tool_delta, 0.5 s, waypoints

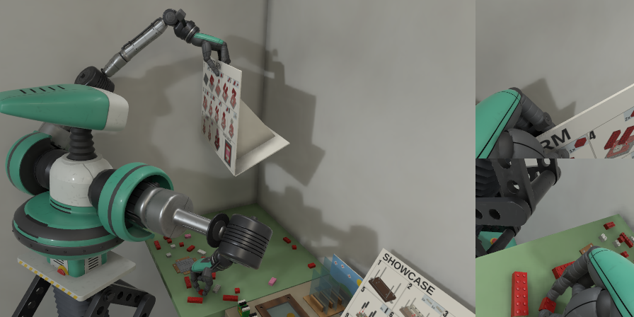R -89 863 968, -1 100 2, -84 -2 54, 4, tips 16 32 124, 16 59 126, 6 45 63, -10 43 56, -22 41 51. L -46 204 1206, 28 92 -29, -95 22 -21, 0, tips 15 -35 124, 21 -48 125, 3 -46 123, -12 -45 120, -28 -49 109. Base. Camera 878, 1 38 92, 100 -3 0

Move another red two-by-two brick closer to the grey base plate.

R500500503499500500508t499494500i498508500m500500502r500499502l501499501 L500500499500500500500t502472487i497523487m502511492r500501500l500500500
